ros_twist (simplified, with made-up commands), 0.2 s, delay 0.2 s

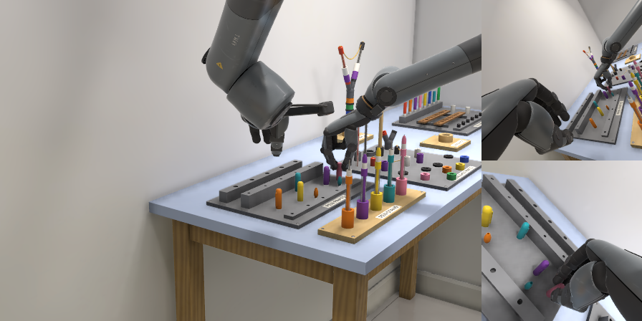R 546 -363 43, 1 0 -100, 99 11 1, 7, tips 17 34 124, 24 56 125, 6 59 125, -13 41 66. L 487 87 207, 17 -48 -86, -50 71 -50, 14, tips 17 -32 124, 25 -62 124, 6 -62 125, -14 -63 121. Camera -12 1062 491, 48 -83 -28, -87 -50 -1

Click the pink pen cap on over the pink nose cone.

right_twist: {linear: {x: 0.000, y: 0.000, z: 0.000}, angular: {x: 0.00, y: 0.00, z: 0.00}}
right_gripper: {position: 0.000}
right_thumb: {thumb_x: 0.000, thumb_y: 0.000, thumb_z: 0.000}
right_index: {index_x: 0.000, index_y: 0.000, index_z: 0.000}
right_middle: {middle_x: 0.000, middle_y: -0.005, middle_z: -0.002}
right_ring: {ring_x: 0.000, ring_y: 0.000, ring_z: 0.000}
left_twist: {linear: {x: 0.000, y: 0.000, z: 0.000}, angular: {x: 0.00, y: 0.00, z: 0.00}}
left_gripper: {position: 0.014}
left_thumb: {thumb_x: 0.000, thumb_y: 0.000, thumb_z: 0.000}
left_index: {index_x: 0.000, index_y: 0.000, index_z: 0.000}
left_middle: {middle_x: 0.000, middle_y: 0.000, middle_z: 0.000}
left_ring: {ring_x: 0.000, ring_y: 0.000, ring_z: 0.000}
